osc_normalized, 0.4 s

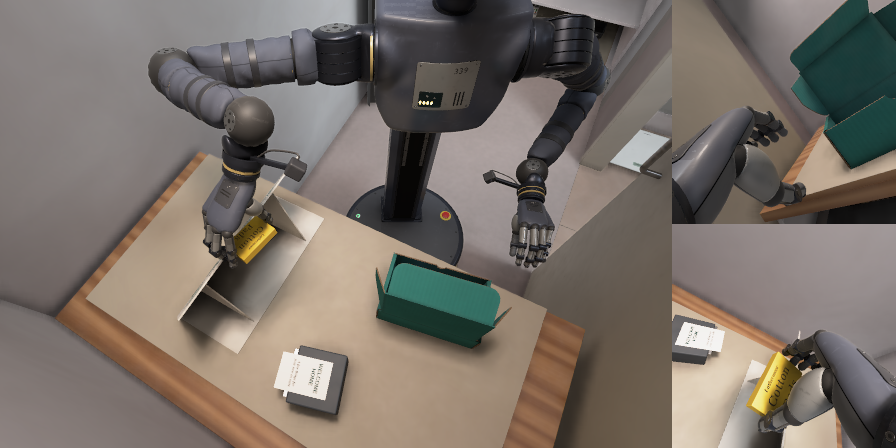R 463 -376 1166, 5 4 -100, 82 -57 2, 82, tips 15 -4 125, 21 98 127, 4 87 125, -13 88 122, -27 91 108. L 388 195 923, 77 -16 -62, -60 13 -79, 67, tips 15 -6 124, 21 -88 126, 4 -88 125, -12 -88 122, -27 -87 110. Base. Camera 750 -167 1782, -46 -7 -89, -4 100 -7

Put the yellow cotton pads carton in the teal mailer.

[-0.116, 0.569, -0.033, 0.111, 0.044, 0.105, -0.37, 0.000, 0.000, 0.000, 0.000, 0.000, 0.000, 0.000, 0.000, 0.000, 0.000, 0.000, 0.000, 0.000, 0.000, 0.000, 0.000, 0.000, 0.000, 0.000, 0.000, 0.000, -0.40, 0.000, 0.000, 0.000, 0.000, 0.000, 0.000, 0.000, 0.000, 0.000, 0.000, 0.000, 0.000, 0.000, 0.000, 0.000, 0.000, 0.000, 0.000]
